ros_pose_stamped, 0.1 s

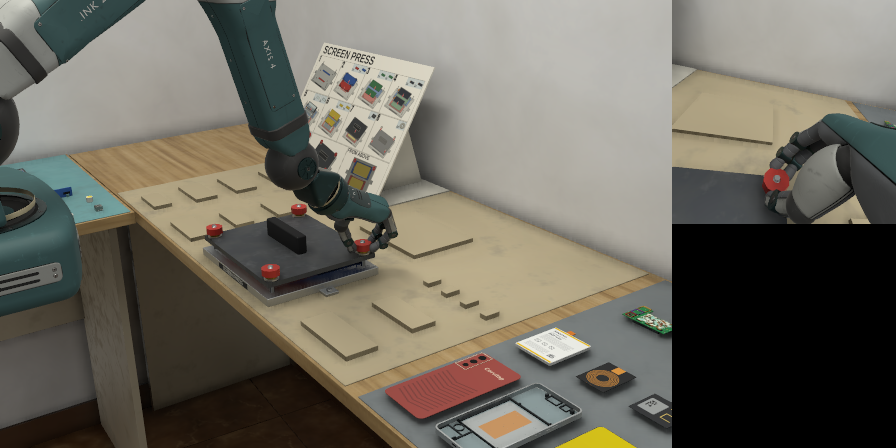R 625 105 55, 19 40 -90, 92 -38 2, 19, tips 12 30 123, 24 65 126, 6 64 124. Base. Camera -45 -924 568, 48 80 -36, 85 -53 -3
pose: {position: {x: 0.6254, y: 0.1049, z: 0.0554}, orientation: {x: -0.808, y: -0.543, z: -0.195, w: 0.117}}
gripper: {position: 0.0189}
thumb: {thumb_x: 0.0119, thumb_y: 0.0303, thumb_z: 0.1235}
index: {index_x: 0.0243, index_y: 0.0645, index_z: 0.1256}
middle: {middle_x: 0.0064, middle_y: 0.0638, middle_z: 0.1237}
base: {forward: 0.0000, left: 0.0000, turn_left: 0.000}

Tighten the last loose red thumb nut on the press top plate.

pose: {position: {x: 0.6259, y: 0.1039, z: 0.0540}, orientation: {x: -0.821, y: -0.504, z: -0.233, w: 0.136}}
gripper: {position: 0.0040}
thumb: {thumb_x: 0.0169, thumb_y: 0.0463, thumb_z: 0.1185}
index: {index_x: 0.0223, index_y: 0.0556, index_z: 0.1226}
middle: {middle_x: 0.0064, middle_y: 0.0578, middle_z: 0.1217}
base: {forward: 0.0001, left: 0.0000, turn_left: 0.000}
